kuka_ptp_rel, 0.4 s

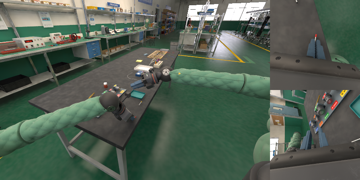R joints 85 77 -87 122 -54 29 18, 697 -263 145, 39 83 -40, 29 -52 -80, 21. L joints 69 21 -78 122 63 -71 21, 574 -201 16, 14 -55 -82, -97 -24 0, 3. Torso joints 512. Camera 143 -39 493, 78 -33 -53, -39 -92 0

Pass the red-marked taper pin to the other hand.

R: PTP_REL {A1 -0.36, A2 -1.19, A3 -0.29, A4 -0.03, A5 -0.57, A6 -1.29, A7 0.93}
L: PTP_REL {A1 -1.08, A2 1.54, A3 3.20, A4 0.80, A5 -0.56, A6 3.16, A7 1.48}
L: GRIP(0.1)
